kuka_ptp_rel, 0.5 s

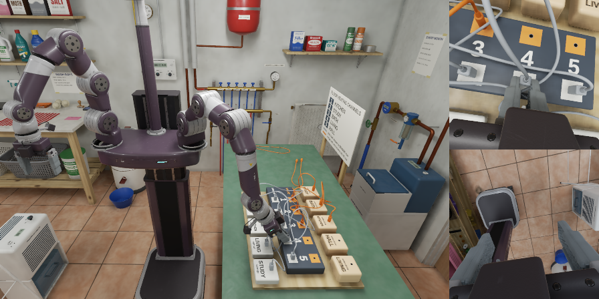R joints 31 -2 14 128 0 40 -31, 284 -326 318, 0 0 -100, 0 -100 0, 94. L joints 38 48 38 79 -108 31 157, 355 559 73, -1 61 -79, 100 3 0, 15. Torso joints 895. Base. Camera 1032 324 823, -88 0 -48, 0 100 1

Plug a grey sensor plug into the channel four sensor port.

R: PTP_REL {A1 0.24, A2 0.00, A3 0.02, A4 0.02, A5 0.07, A6 -0.04, A7 -0.29}
L: PTP_REL {A1 -0.10, A2 -1.35, A3 -0.01, A4 0.84, A5 0.66, A6 0.20, A7 -0.59}
L: GRIP(0.0)
